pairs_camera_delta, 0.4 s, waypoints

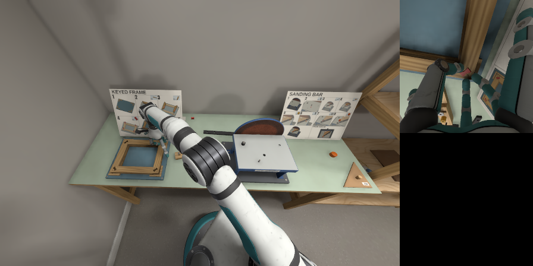R -235 51 818, 0 60 80, 70 -57 43, 24, tips 0 -21 146, 111 -36 131, 11 16 146, -12 16 146, -111 -36 131. Base. Camera 734, 0 -60 -80

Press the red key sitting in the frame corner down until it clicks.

position x=+12 y=-14 z=+0 rotation rx=+4.9 ry=+3.7 rz=-2.7 grip=+11 thumb thumb_x=+0 thumb_y=-5 thumb_z=+1 index index_x=+2 index_y=+0 index_z=-2 middle middle_x=+3 middle_y=+5 middle_z=+0 ring ring_x=-3 ring_y=+5 ring_z=+1 little little_x=-2 little_y=-1 little_z=-1 | base forward=+0 left=+0 turn_left=+0.0
